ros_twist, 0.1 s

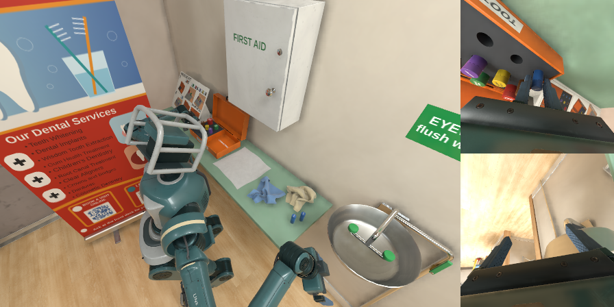R 430 -450 181, 54 -20 -82, 35 94 0, 110. L 197 655 70, 33 38 -87, -76 65 0, 25. Base. Camera 117 -575 935, 18 70 -69, 96 -28 -4

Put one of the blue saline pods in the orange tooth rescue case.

right_twist: {linear: {x: 0.000, y: 0.000, z: 0.000}, angular: {x: 0.00, y: 0.00, z: 0.00}}
right_gripper: {position: 0.110}
left_twist: {linear: {x: 0.000, y: 0.000, z: 0.000}, angular: {x: 0.00, y: 0.00, z: 0.00}}
left_gripper: {position: 0.031}
cmd_vel: {linear: {x: 0.000, y: 0.000}, angular: {z: 0.00}}
